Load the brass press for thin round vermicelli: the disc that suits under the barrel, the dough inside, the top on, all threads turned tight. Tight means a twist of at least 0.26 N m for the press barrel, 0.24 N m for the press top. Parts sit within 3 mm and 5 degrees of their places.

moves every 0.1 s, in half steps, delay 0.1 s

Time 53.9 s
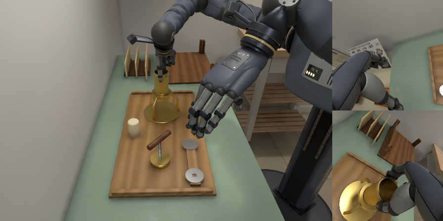C536 R493606461500600500505500600051t516514625i524579626m506579625r490544556l478542551e530547503 L523570345500600500586500551096t515512623i521394624m504394625r487393622l472396602e607553316

Rt500499500i500501500m500500499
R502500500500496500500t500499500i500502500m500502500
R500500500500480500500t500498500i500503500m500503500e505492505
R500500500500458500500t500497500i500504500m500504500
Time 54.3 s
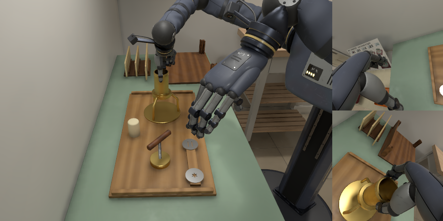C536 R494606461500600500501500600055t516511625i524581626m506581625r490544556l478542551e530545503 L523570345500600500586500551096t515512623i521394624m504394625r487393622l472396602e607553316

R500498502500432500500t499496500i500505500m500504500r500499502l500499501
R500500502500410500500t499498500i500503500r500498506l501498505
R500498500500400500500r500498504l501499504
R502498500500398500500r500497504l501499506
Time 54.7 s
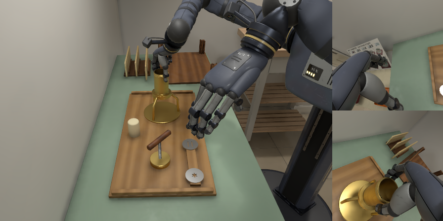C536 R493607461500600500447500585063t515508625i524585626m506585625r490542559l478540554e534545512 L523570345500600500586500551096t515512623i521394624m504394625r487393622l472396602e607553316

R502500500500396500500r500498504
R500500500500398500500l500499504
R500500502500398500500l500500502
R500500502500398500500r500500502
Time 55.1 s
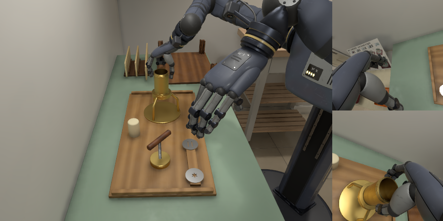C536 R494606461501600500403501523063t515508625i524585626m506585625r490539564l479539559e544554529 L523570345500600500586500551096t515512623i521394624m504394625r487393622l472396602e607553316

R500500502498402500500
R500498500498406500500r500501501
R500500500498408498500r500501501
R498500500498410498500
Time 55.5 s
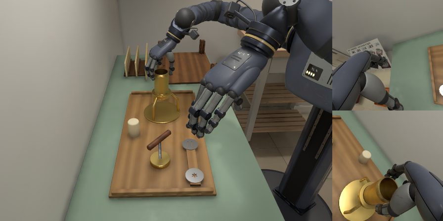C536 R494606461500600501413500451063t515508625i524585626m506585625r490540565l479539559e556566541 L523570345500600500586500551096t515512623i521394624m504394625r487393622l472396602e607553316

R498500500498412498500
R500498500500412500500
R500498500500410500500
R500500500500406498500
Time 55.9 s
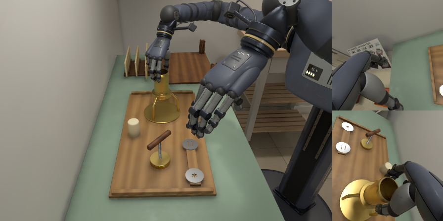C536 R494606461500600501463501407063t515508625i524585626m506585625r490540566l479539560e556566541 L523570345500600500586500551096t515512623i521394624m504394625r487393622l472396602e607553316

R500500500500408498500t500504500i500495500m500495500e451466457
R500500498498424500500t500511500i500489500m500489500
R500498498498448500500t500501500i500498500m500497500
R500500500500474500500t500505499i499499499m500499499r500500499l500500499
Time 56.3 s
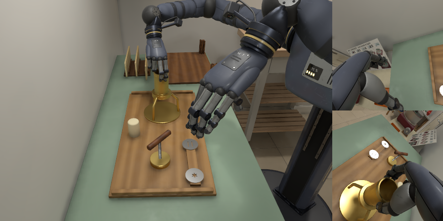C536 R493606461500600500524500403053t516512625i524580626m506580626r490540566l479539560e547560533 L523570345500600500586500551096t515512623i521394624m504394625r487393622l472396602e607553316

R500500502500496500500t500515498i499496499m500495498r500500497l500500497
R500500502500522500500t501524496i499490499m500490498l501500497
R500500500500544500500i499490499m500490498r500500497
R502500500502570500500t502524495i499486498m500486497r500500497l501501498
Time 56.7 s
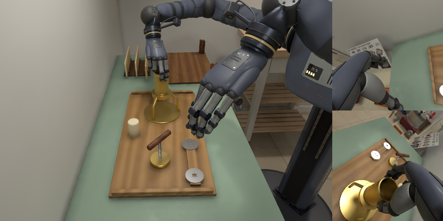C536 R493606461500600500519500402051t515514624i524580625m506580625r491540563l479539557e546560532 L523570345500600500586500551096t515512623i521394624m504394625r487393622l472396602e607553316

R500500502502590500500m500486497l500500498
R500500502500594502500r499500497l500500498
R500500502500592502500l500500498
R500500500500592502500r500501497l500501498
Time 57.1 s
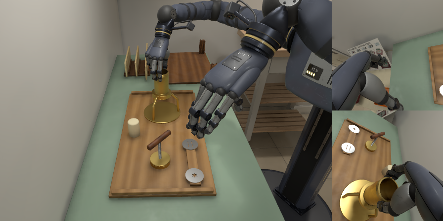C536 R494606461500600501456501410050t515515624i525580625m506580625r490540560l479540554e555565540 L524570345500600500586500551096t515512623i521394624m504394625r487393622l472396602e607553316

R500500500500592500500
R500498502500592500500
R500498500500592500500r500501498l500501498
R500500500500596500500e461466468
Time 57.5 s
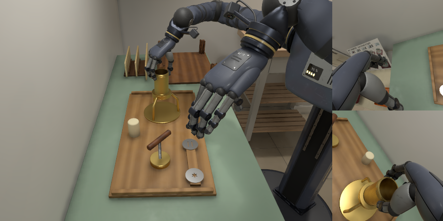C536 R494607461501600500409501460050t516515624i525580625m506580625r490541558l479541553e556567541 L523570345500600500586500551096t515512623i521394624m504394625r487393622l472396602e607553316

R500498502500600500500
R500498502500602500500r499501499e440440436
R500500500500604500500
R500498500502606500500
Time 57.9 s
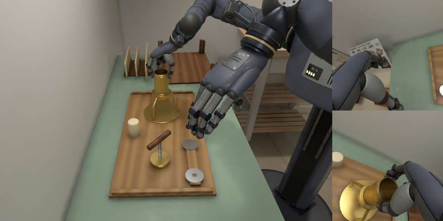C536 R493607461500600499406501533050t517514624i525580625m506579625r490542556l478541551e546557532 L523570345500600500586500551096t515512623i521394624m504394625r487393622l472396602e607553316

R500498500502604500500e444460414
R500498502500604500500
R502498502500604500500e462482427
R502500502500596500500t500517498i499492500m500492499e474474435
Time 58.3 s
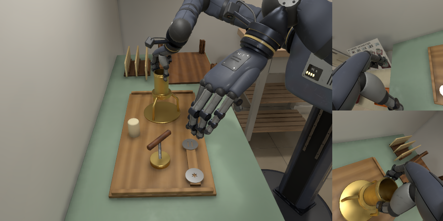C536 R493607461500600499458501591050t516514624i525579625m506579625r490542556l478541551e534549514 L523570345500600500586500551096t515512623i521394624m504394625r487393622l472396602e607553316

R502498502500574500500t500504500i500498500m500498500
R502498502500550500500t500499500i500501500m500501500
R502500500500524500500t500498500i500503500m500502500
R500500500500500500500t500497500i500504500m500504500
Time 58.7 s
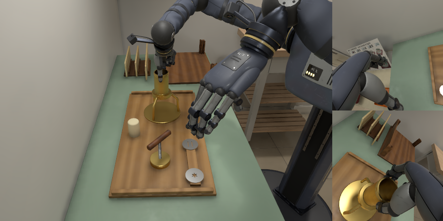C536 R493607461500600500507500600054t516511624i525580625m506580625r490542556l478541551e530546504 L523570345500600500586500551096t515512623i521394624m504394625r487393622l472396602e607553316

R500500500500476500500t500495500i500505500m500505500r500500501l500500501
R500498500500452500500t500497500i499503500r500500503l500499503e512492522
R500498502500426500500t499499500r500499503
R500500502500406500500r500498506l501498505
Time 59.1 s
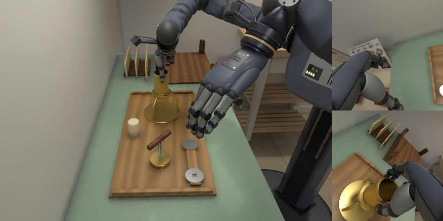C536 R493606461500600500481500598063t516507624i524585625m506585625r490542558l478541553e531546506 L523570345500600500586500551096t515512623i521394624m504394625r487393622l472396602e607553316

R502500502500398500500r500500504l500500503e538516573
R502500500500396500500r500500504l500500503
R502500500500396500500r500500502
R500500500498396500500r500500502l501500502
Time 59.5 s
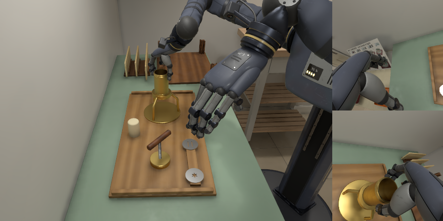C536 R494607461501600500418500557063t515508624i524585625m506585625r490541563l478540557e539549521 L523570345500600500586500551096t515512623i521394624m504394625r487393622l472396602e607553316

R500498500498396500500r500500502
R500500502500398500500
R500500502500402500500r500499501l500499501
R500500500498406500500r500499501
